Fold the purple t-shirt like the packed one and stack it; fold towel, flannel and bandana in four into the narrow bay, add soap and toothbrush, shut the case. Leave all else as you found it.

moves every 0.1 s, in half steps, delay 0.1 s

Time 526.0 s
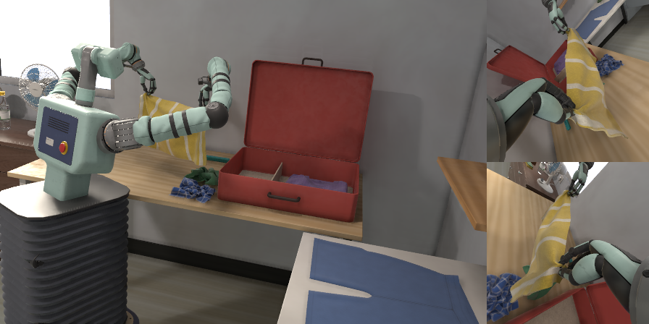C518 R464598719500600500455500589000t514537602i523546604m504545603e480587634 L390599776500600500402500522000t509463602i516455604m503452605e304586770

Ri497484492 B491516567
B492516563
Ri495485493m500493497 B493514558
Rt502522488 Lm501510495 B494513552
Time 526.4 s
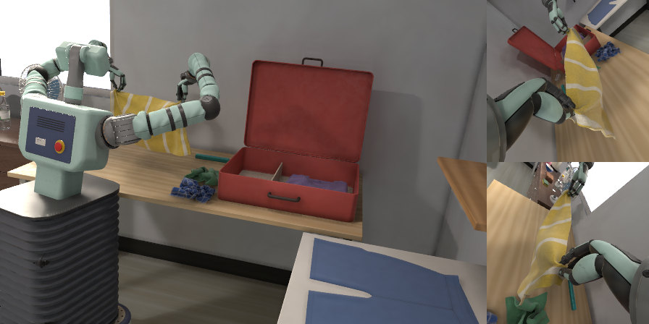C518 R438598742500600500437500578000t514538602i523546604m504545604e472587663 L354598783500600500400500501000t509463602i516455604m503452605e270586760

B495512546
Ri492487494 B495510541
Rt502523488 B496508535
B497507528
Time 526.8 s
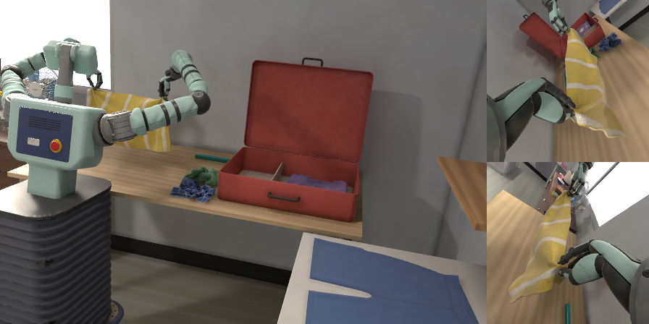C518 R417598756500600500426500568000t514538602i524545604m504545604e462587682 L327599784500600500401500487000t509464602i516455604m502452605e249586748

Ri495484493m500493497 B498506521
Ri496483492 B498504515
B499502508
Rt504523487m501492496
